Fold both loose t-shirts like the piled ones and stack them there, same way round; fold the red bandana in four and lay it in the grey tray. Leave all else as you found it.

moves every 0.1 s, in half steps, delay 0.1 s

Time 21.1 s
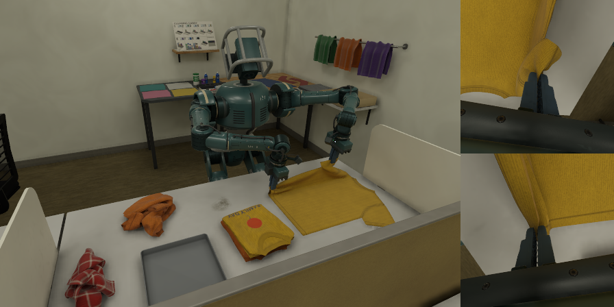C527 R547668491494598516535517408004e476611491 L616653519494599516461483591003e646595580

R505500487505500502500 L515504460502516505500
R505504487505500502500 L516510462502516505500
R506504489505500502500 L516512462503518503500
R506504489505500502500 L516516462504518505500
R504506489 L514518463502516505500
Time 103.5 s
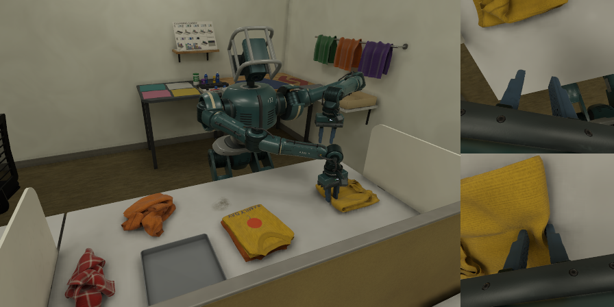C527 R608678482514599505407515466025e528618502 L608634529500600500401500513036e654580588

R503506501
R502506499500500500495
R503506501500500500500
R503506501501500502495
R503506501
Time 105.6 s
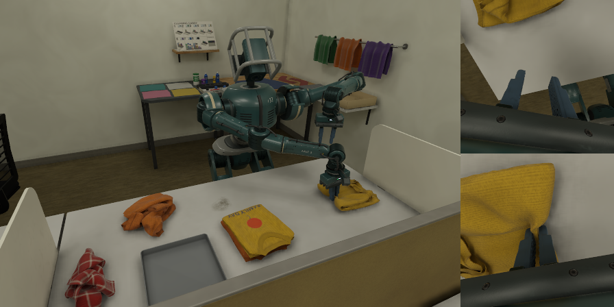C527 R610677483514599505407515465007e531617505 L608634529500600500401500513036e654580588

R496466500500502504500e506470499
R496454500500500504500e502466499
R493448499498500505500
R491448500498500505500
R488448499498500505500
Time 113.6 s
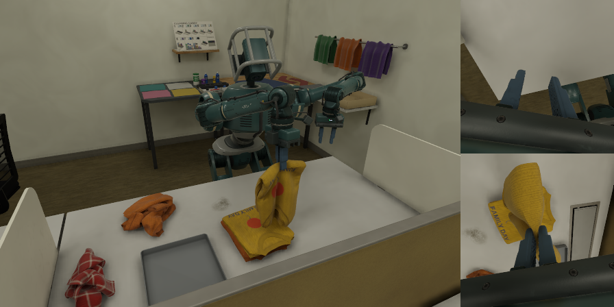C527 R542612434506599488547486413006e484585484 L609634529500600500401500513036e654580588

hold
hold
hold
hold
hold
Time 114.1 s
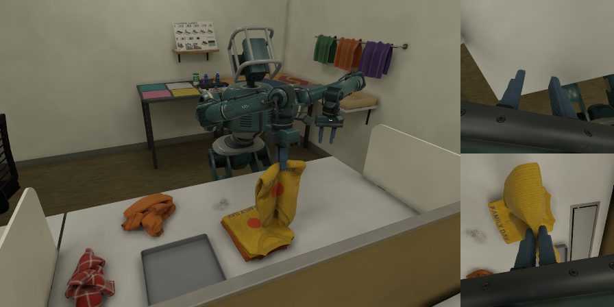C527 R542612434506599488547486413006e484585484 L609634529500600500401500513036e654580588

hold
hold
hold
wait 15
R496498486497500499500
R492498473495498498500
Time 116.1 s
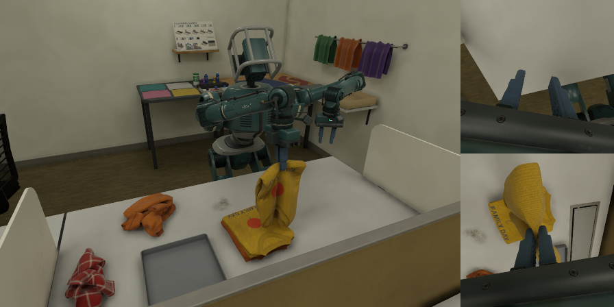C527 R542611433506599488547486413006e484585484 L609634529500600500401500513036e654580588

R488500459493498494500
R485500452490498493500
R484500450489500494500
R488500453489500494500
R490500458489500494500
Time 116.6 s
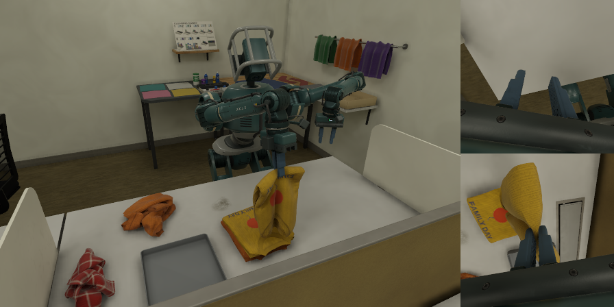C527 R538611422511597480546477414006e484585484 L608634529500600500401500513036e654580588

R493502464489498494500
R495502469489498494500
R497502473489500494500
R499502478489500494500
R501506482489500494500e476504500
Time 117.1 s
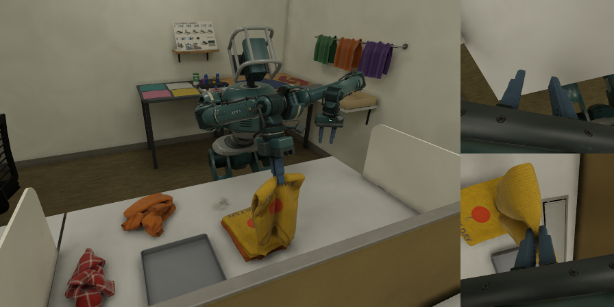C527 R537612413516594470545466418006e483586483 L609634529500600500401500513036e654580588

R503518488488498492500
R505530491488498492500
R504536494488500492500
R503536497490500493500
R498530505491500495500
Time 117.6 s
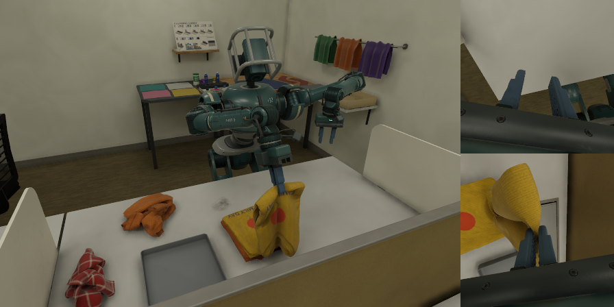C527 R537618410522589460543454422006e474591482 L609634529500600500401500513036e654580588

R493524514491500495500
R486520524491500495500
R483520530493500494500
R482518532493500494500
R483518531494500496500
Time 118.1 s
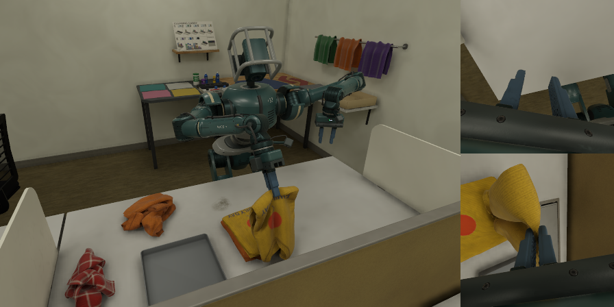C527 R535624415525585454541447426006e462596482 L609634529500600500401500513036e654580588

R484518529494500496500
R486518528494498496500
R485518526492500497500
R485518526494500496500e462506513
R485518526494500496500
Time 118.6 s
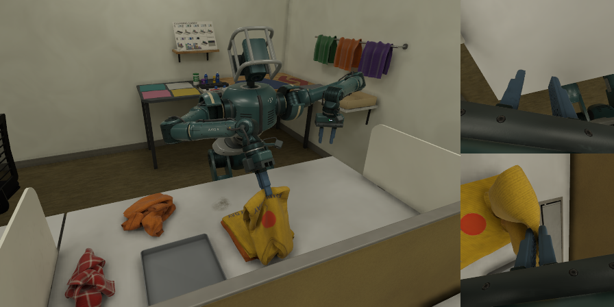C527 R531629423529580447539440430006e450600484 L609634529500600500401500513036e654580588

R485518526494500496500
R485518526494500496500
R485518526494500496500
R488514523494500496500
R492510517
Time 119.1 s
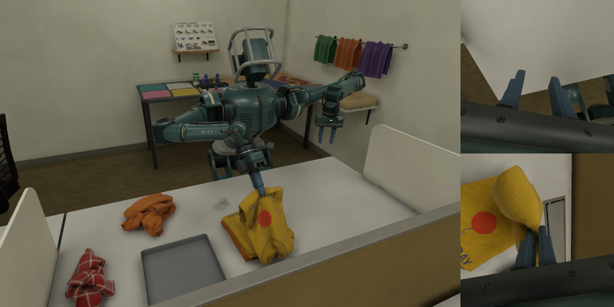C527 R527634430532576443536435434006e441603488 L609634529500600500401500513036e654580588

R495506509497498499500
hold
R500500500500500500500
hold
hold
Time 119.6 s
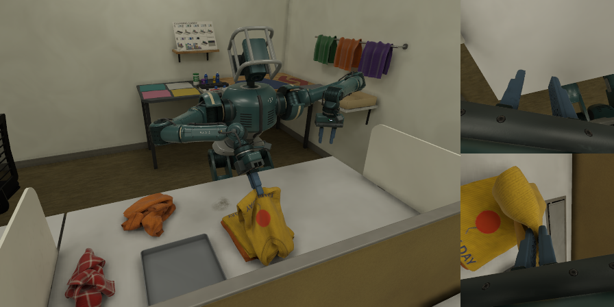C527 R526635432532575442536433435006e438604489 L608634529500600500401500513036e654580588

hold
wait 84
R497504503497500499500
R495508509497500497500
R491514515497500497500
R490518517495500498500
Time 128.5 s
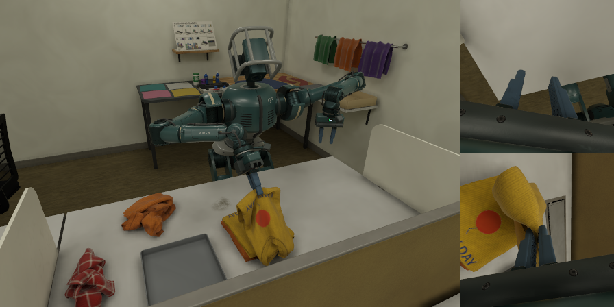C527 R525635432533574441536433435006e437605490 L609634529500600500401500513036e654580588

R490520517492500497500
R490520517494500496500
R490520517494500496500
R490520517494500496490
R492520517494500496500
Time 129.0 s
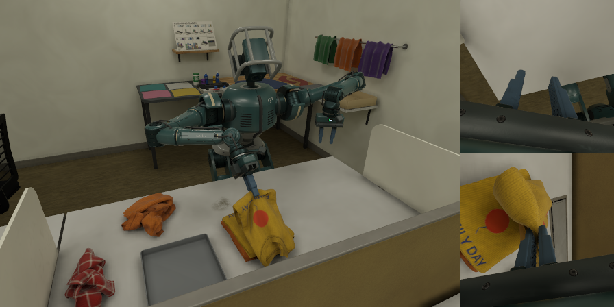C527 R523640437535570437534428439006e432608493 L609634529500600500401500513036e654580588

R491520515494500496500
R491522515494500496500
R491522515494500496500
R493522514494502496500
R493522514494500496500
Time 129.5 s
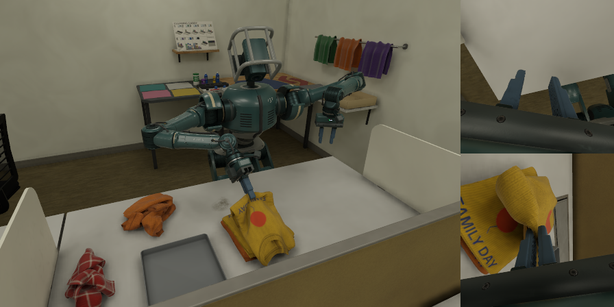C527 R520646441537564433531423444005e427611496 L609634529500600500401500513036e654580588

R493524514494500496500
R492524512492500497500
R494524511491500495500
R494524511493500494500
R494524511494500496500
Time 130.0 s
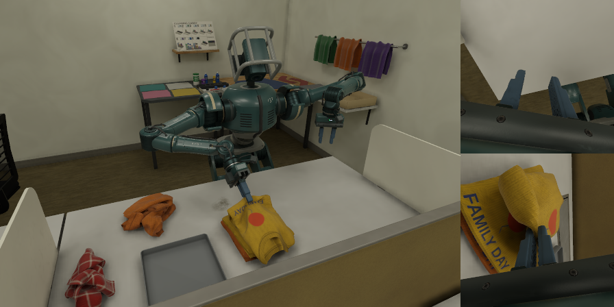C527 R519653445539558429528419449005e424615499 L609634529500600500401500513036e654580588

R494524511494500496500
R494524511494500496500
R493524510491500495500
R495526509491500495500
R497526508491500495500
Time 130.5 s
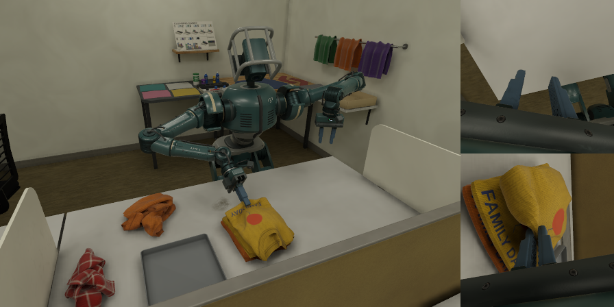C527 R517659447541552425525415454005e421619502 L609634529500600500401500513036e654580588

R496520506494500496500e498508505
R498514505495500498500e498500501
R499508503e502500499
hold
hold
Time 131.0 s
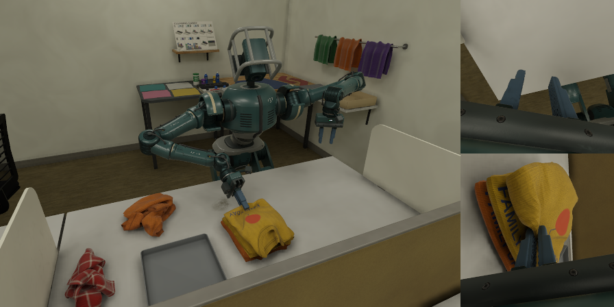C527 R516664449542547423523412459005e421621503 L609634529500600500401500513036e654580588

hold
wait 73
R499504503
R497506503499500498510
R495506504499500498509
R495502504500500500514
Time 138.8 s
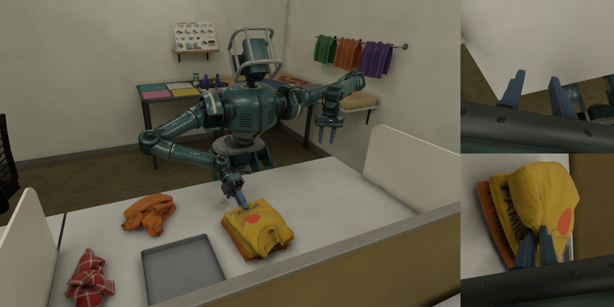C527 R516664449543546422522411459012e421621504 L609634529500600500401500513036e654580588

hold
R497506503
R497506503
R496504506
R492504512503500501500
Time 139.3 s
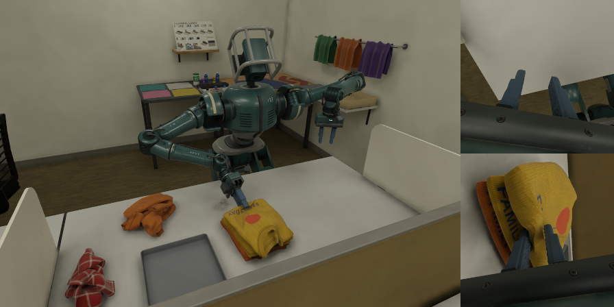C527 R516664450543546422522411460021e420621504 L609634529500600500401500513036e654580588

R488502518505500502500
R486502524508500503500
R484500529510500507500
R482498532512500508500
R482494532517500508504
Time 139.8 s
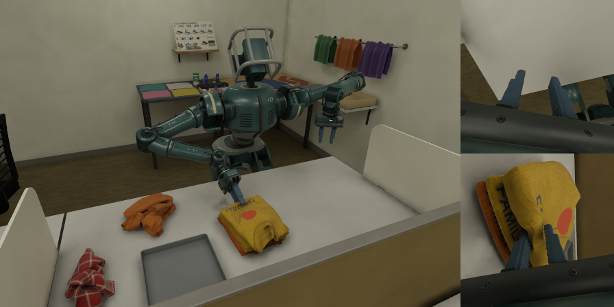C527 R512664456541552425525415455022e417620507 L609634529500600500401500513036e654580588

R483488530520500511500
R484480527524500514505
R486470524526500515500
R487462521527500516500
R492460517530500517500
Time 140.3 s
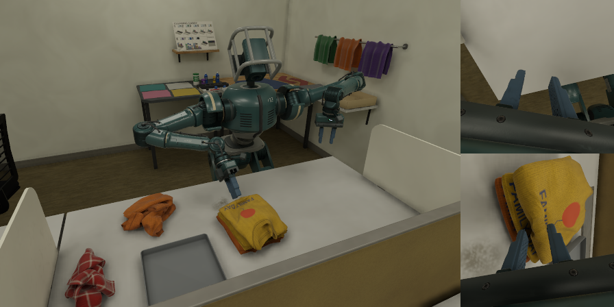C527 R508660462535568436532427440029e415614508 L609634529500600500401500513036e654580588

R494462511529500516500
R497476508517500510500
R500492504506500504503
hold
hold
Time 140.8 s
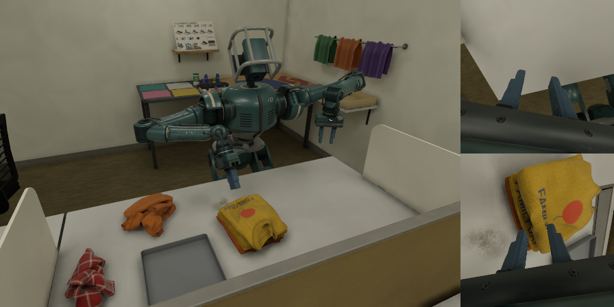C527 R507652466528582450539443428032e418610505 L608634529500600500401500513036e654580588

hold
hold
R498502501504506498500
R496502502505514496505
R497502503508520494500
R497502503510524493503
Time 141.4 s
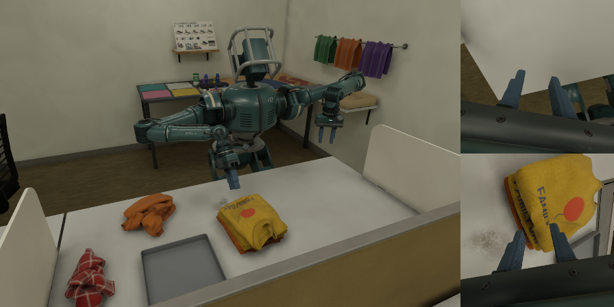C527 R506653466526583450533444424037e418610505 L609634529500600500401500513036e654580588

R495502504513528494500
R495504504513528494504
R497504503511528495500
R497506503511528495503
R497506503512528492500e511494491
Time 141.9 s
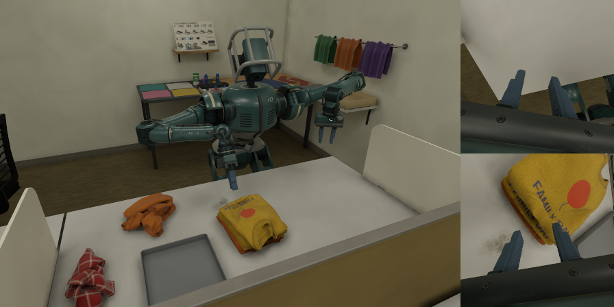C527 R506653467519587454510452413047e421610502 L609634529500600500401500513036e654580588

R497508503512528492504
R497508503512528492500
R497510503511526495503
R496508502511526495500
R497508503513528494504
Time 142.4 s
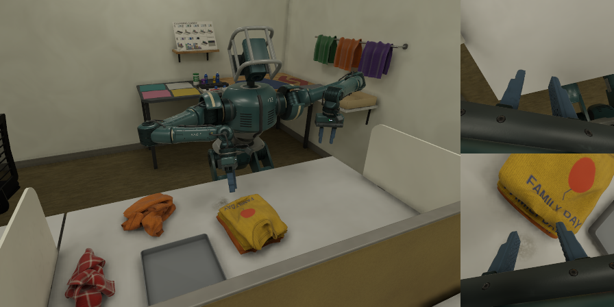C527 R505656468513590459484461409054e423610500 L609634529500600500401500513036e654580588

R499510503512528492500
R499512503510528493503
R499512503511528495500
R499512503513528494504
R499512503512526492500
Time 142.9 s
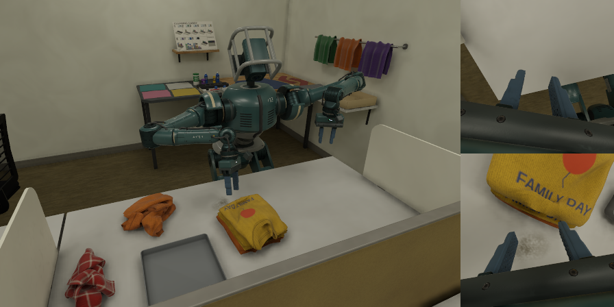C527 R504658468509594467459473413065e425611498 L609634529500600500401500513036e654580588

R499514503510526493503
R501514502510528493500
R501514502512528492500
R499516503510528493500
R501520502507528490500
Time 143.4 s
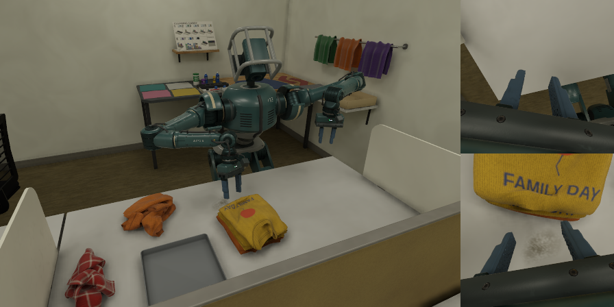C527 R504662469508596474439484423068e426613497 L609634529500600500401500513036e654580588

R502526499506528489500
R501532497506528489500
R503538497504528489500e497510503
R504542498504526489500e497510503
R504536498502522490500
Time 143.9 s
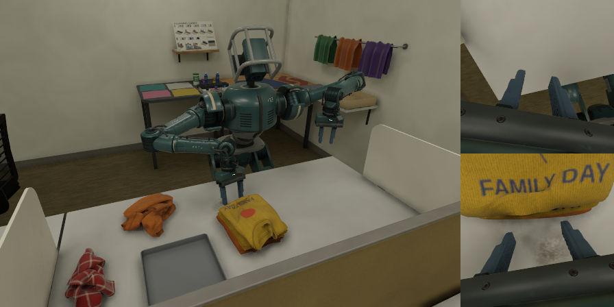C527 R505670469511597478418496443068e426616498 L609634529500600500401500513036e654580588

R502526499501516493500
R502514499500510496500
hold
R500500500
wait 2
R501500497
R502502495
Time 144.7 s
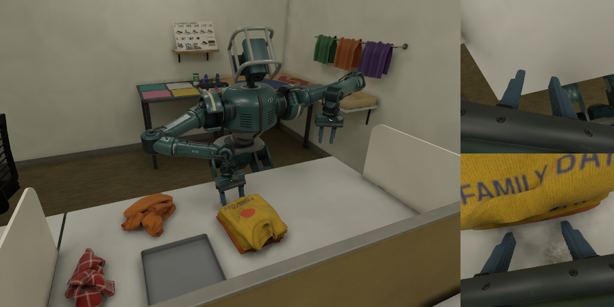C527 R505675468513597477412500452068e425618498 L609634529500600500401500513036e654580588

R505502491
R505502491
R505502491
R507502490
R506500489
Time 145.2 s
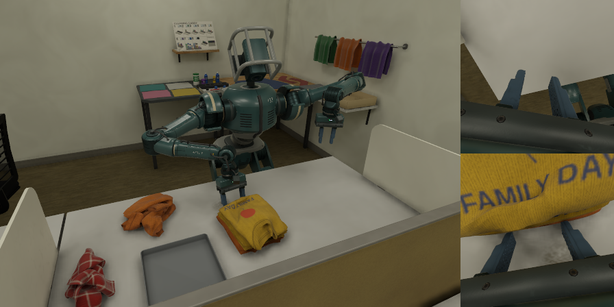C527 R506676466513597477412500452068e427618497 L609634529500600500401500513036e654580588

R506500489
R506500489
R506500489
R506500489
R507500490
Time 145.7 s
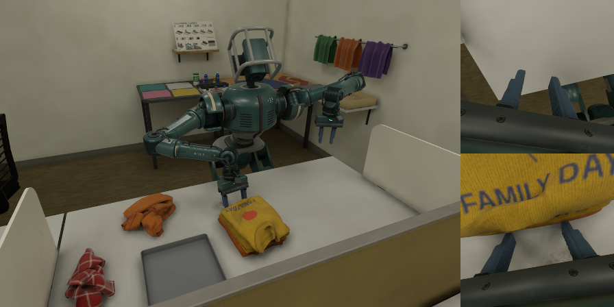C527 R508676464513597477412500452068e428618496 L609634529500600500401500513036e654580588

R507500490
R506500489
R506500489
R506500489
R506500489
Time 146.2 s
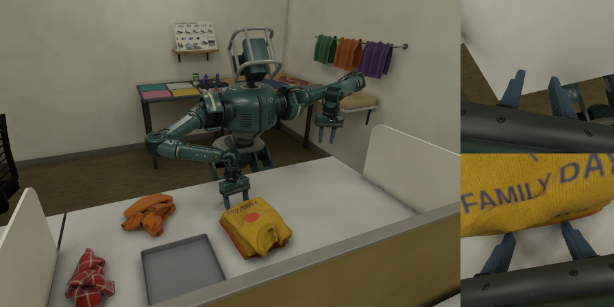C527 R509676461513597477412500452068e430619495 L609634529500600500401500513036e654580588

R506500489
R505500491
R504500494
hold
hold
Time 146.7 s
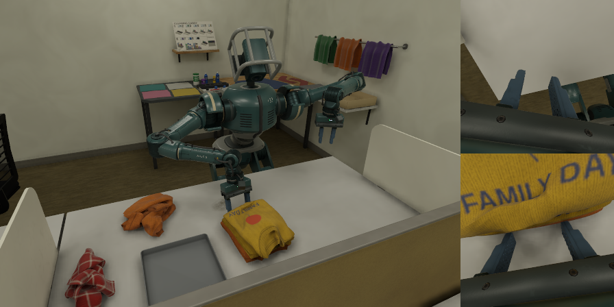C527 R511676458513597477412500452068e432619494 L609634529500600500401500513036e654580588

hold
hold
R491490515
R483480531501498502500
R483474530502490504500
R486474517502480504500
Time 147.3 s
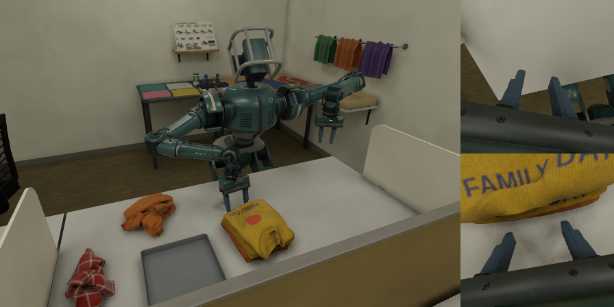C527 R509673462513597478413500450068e430618495 L608634529500600500401500513036e654580588

R489472509502474505500
R490472507503472507500
R492472506505472506500
R491474504504472505497
R491474504502470505497e496482502
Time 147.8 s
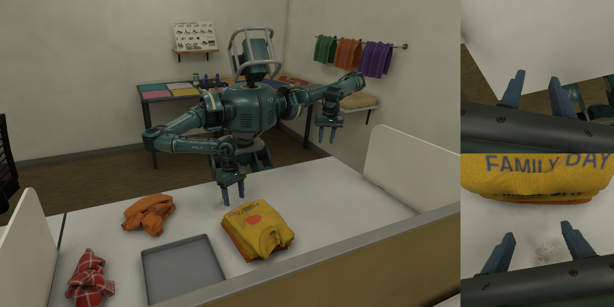C527 R506666465513598483428498431068e428615496 L609634529500600500401500513036e654580588

R491474504503470507500
R491474504503472507500
R493476503502472505500
R491478504502470505500
R493476503503470507500
